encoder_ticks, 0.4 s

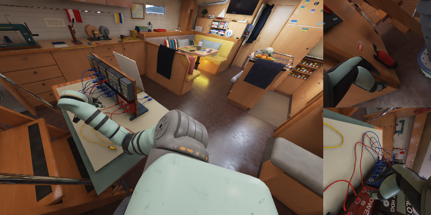R joints 36 14 10 101 6 -127 34, 497 -432 993, -30 -60 -74, 89 -45 0, 13, tips 12 21 104, 13 57 105, 5 36 62. L joints -27 31 -23 75 5 3 16, 131 339 537, 0 0 -100, -99 17 0, 13, tips 13 -21 105, 13 -57 105, 5 -37 62. Torso joints 279. Base. Head -72 40. Camera 63 -80 1415, 17 -73 -66, -95 -30 8
2455,2204,2167,3198,2112,608,2434,13,12,21,104,13,57,105,5,36,62,1740,2398,1782,2898,2110,2082,2236,13,13,-21,105,13,-57,105,5,-37,62,279,0,0,2048,1224,2506

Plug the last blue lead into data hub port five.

2430,2143,2176,3255,2065,521,2498,13,12,21,104,13,56,106,6,36,63,1741,2398,1782,2897,2110,2083,2235,13,13,-21,105,13,-57,105,5,-37,63,280,0,0,2048,1224,2506
